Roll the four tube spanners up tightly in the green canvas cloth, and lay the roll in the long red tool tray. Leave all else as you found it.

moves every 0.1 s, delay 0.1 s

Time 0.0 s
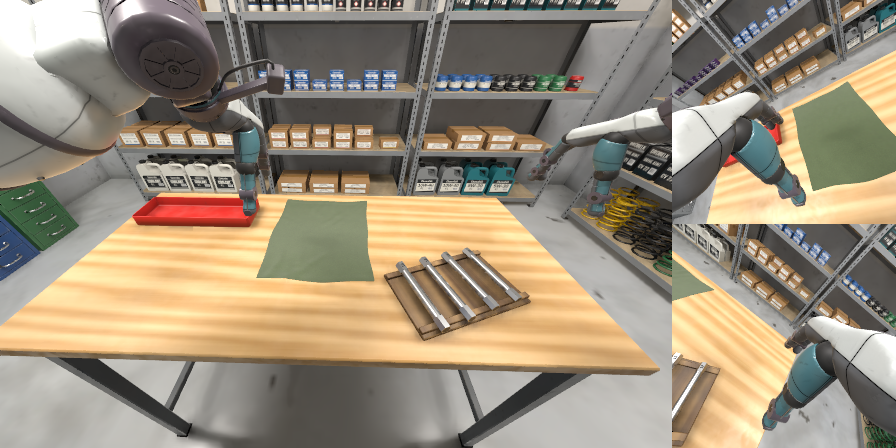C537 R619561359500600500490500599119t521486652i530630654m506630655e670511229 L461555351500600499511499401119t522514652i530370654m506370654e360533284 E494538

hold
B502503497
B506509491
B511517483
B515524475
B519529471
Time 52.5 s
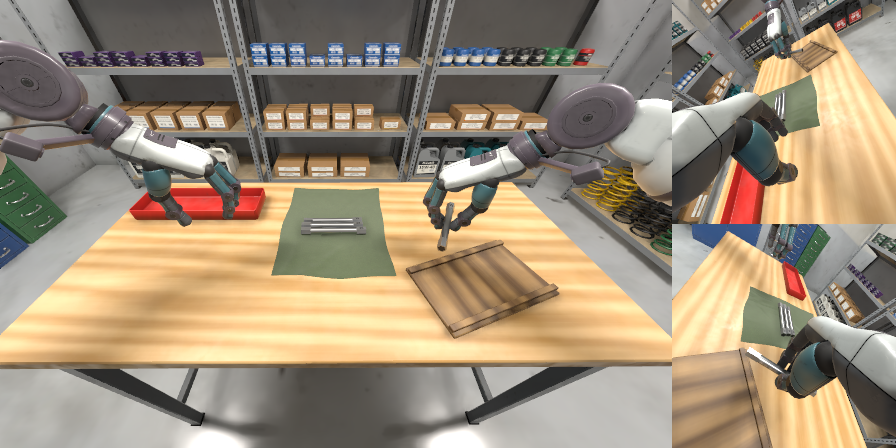C542 R558584346501600501410500543010t522543653i530574654m506573654e662537258 L436573339500600500406500466056t521480653i530404655m506404655e335544254 E500542

R461499514501519501500e486493528
R461499514501519501500e484495530
R461499514502519501500t501517494e480496533
R461501513501519501500e476496536
R461499514501519501500e472495538
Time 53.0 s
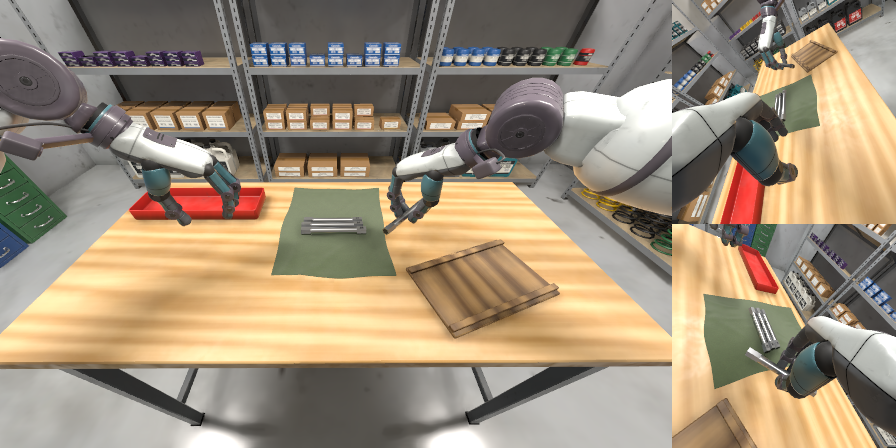C542 R537583353500600501430499571010t521543653i530574654m506573654e653534274 L436573339500600500406500466056t521480653i530404655m506404655e335544254 E500542

R461500514501519500500e470495539
R461500514501520500500e465496541
R461500514501520500500e464498540
R461499514502519500500e461498539
R461499513502519500500e457495538
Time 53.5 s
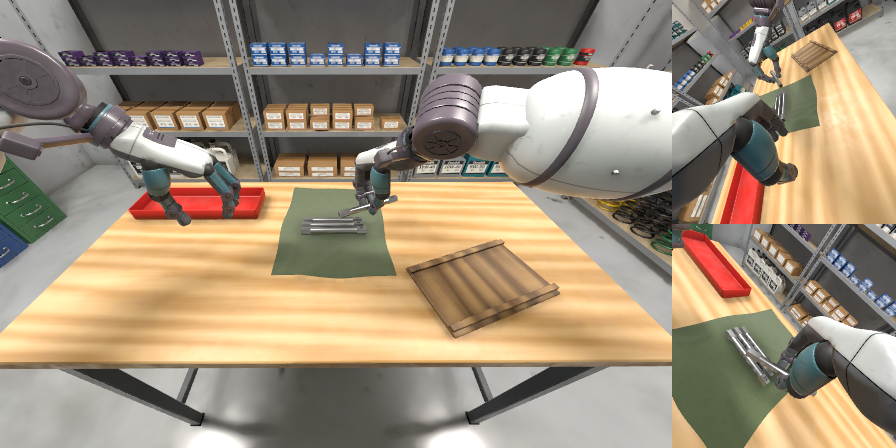C542 R517583360499600502459498591010t521544653i530574654m506573654e637531294 L436573339500600500406500466056t521480653i530404655m506404655e335544254 E500542

R462502513501519500500e453495537
R465505512501518500500
R475515509501515500500
R485523506501511500500
R494527503500508500500
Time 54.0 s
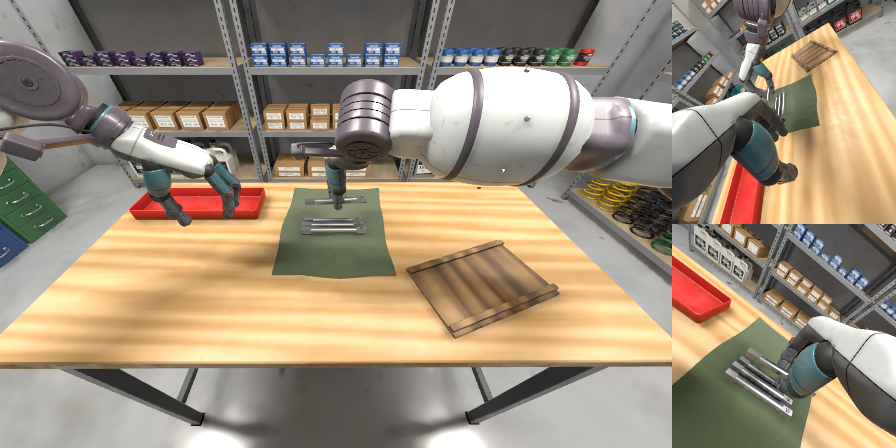C542 R500585367499600503490497599009t521544653i530574654m506573654e616531311 L436573339500600500406500466056t521480653i530404655m506404655e335544254 E500542

R498526500500506500500e493511505
R500521499
R500514499501502500500
R500506500
R500502500t500516495
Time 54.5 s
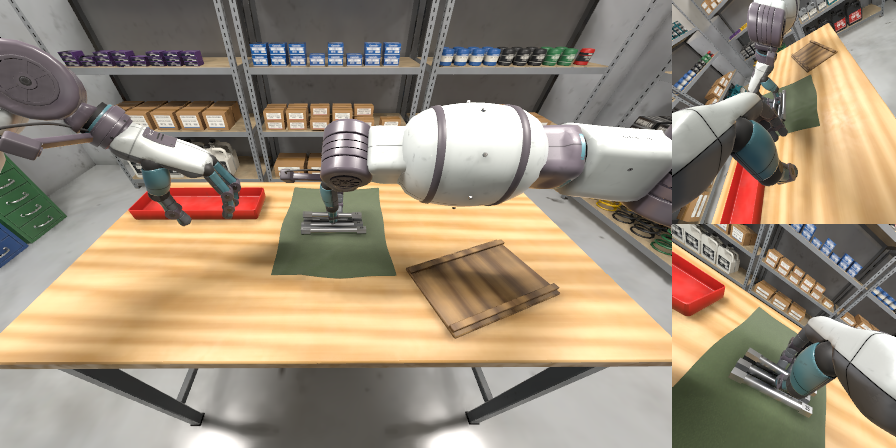C542 R498597367499600504500496600010t521544653i530574654m506573654e612537314 L436573339500600500406500466056t521480653i530404655m506404655e335544254 E500542

hold
hold
Rt500508497i500495498m500497499
R500500500t501500500i500501500m500499500
Rm500501500
